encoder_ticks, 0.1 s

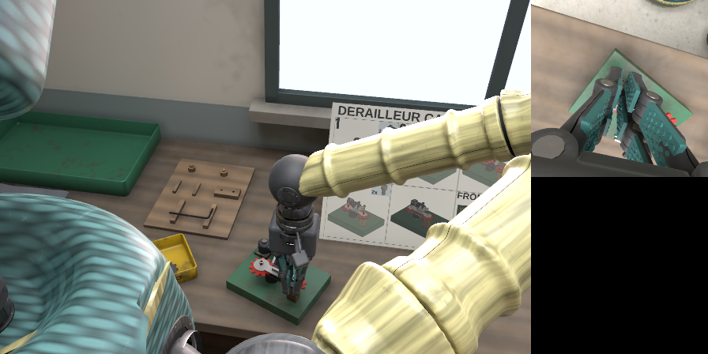R joints 116 48 45 133 -94 -60 83, 524 -189 96, 0 0 -100, 6 100 0, 7. Torso joints 661. Camera -182 -251 897, 77 12 -62, 15 -99 -1
3371,2591,2559,3563,979,1360,2989,7,661

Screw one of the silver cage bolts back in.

3361,2589,2572,3559,984,1357,3268,0,663
